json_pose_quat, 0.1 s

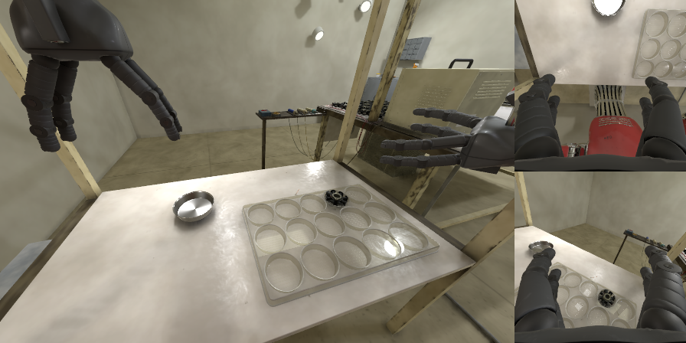R 480 -422 360, 93 34 -15, 37 -88 28, 126, tips 18 -74 147, 18 74 147, -18 74 147, -18 -74 147. L 512 106 402, 1 0 -100, 0 -100 0, 126, tips 18 74 147, 18 -74 147, -18 -74 147, -18 74 147. Camera 222 -24 485, 82 -23 -52, -26 -96 0
{"right": {"position": [0.480, -0.422, 0.360], "rotation": [0.021, -0.720, -0.242, -0.651], "gripper": 0.126, "thumb": [0.018, -0.074, 0.147], "index": [0.018, 0.074, 0.147], "middle": [-0.018, 0.074, 0.147], "ring": [-0.018, -0.074, 0.147]}, "left": {"position": [0.512, 0.106, 0.402], "rotation": [0.000, -1.000, -0.001, -0.006], "gripper": 0.126, "thumb": [0.018, 0.074, 0.147], "index": [0.018, -0.074, 0.147], "middle": [-0.018, -0.074, 0.147], "ring": [-0.018, 0.074, 0.147]}}

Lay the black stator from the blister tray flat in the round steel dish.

{"right": {"position": [0.481, -0.422, 0.382], "rotation": [0.020, -0.720, -0.242, -0.650]}, "left": {"position": [0.512, 0.106, 0.424], "rotation": [0.000, -1.000, 0.000, -0.005]}}
